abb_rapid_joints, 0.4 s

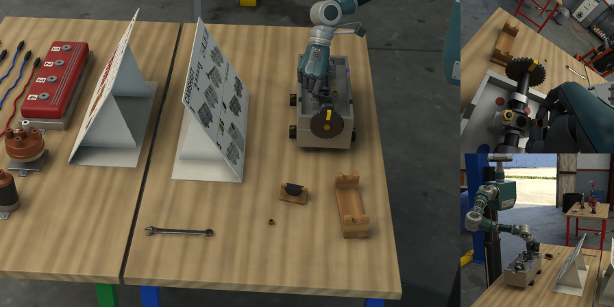R joints 58 52 -83 101 99 -53 -59, 439 -94 148, 0 0 -100, -10 100 0, 3, tips 18 33 106, 19 58 107, 7 45 65, -10 42 58, -22 41 53. Torso joints 861. Base. Camera -18 1504 1308, 32 -70 -64, -91 -41 0
MoveAbsJ [58.4,52.0,-82.7,101.4,99.0,-53.3,-58.8], vmax, fine, tool0;
g_MoveTo 3.1;
Set_thumb [18.5,33.3,106.4];
Set_index [18.6,58.0,107.2];
Set_middle [6.5,44.7,64.7];
Set_ring [-9.7,42.4,57.5];
Set_little [-21.7,41.1,52.5];
Set_torso [861.3];
Set_base [0.0,0.0,0.0];

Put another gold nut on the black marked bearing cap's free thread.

MoveAbsJ [58.3,52.1,-82.8,101.6,98.7,-53.1,-58.4], vmax, fine, tool0;
g_MoveTo 9.5;
Set_thumb [18.6,27.9,106.9];
Set_index [17.4,63.4,107.1];
Set_middle [6.5,44.8,64.8];
Set_ring [-9.8,41.7,57.2];
Set_little [-21.4,41.1,52.5];
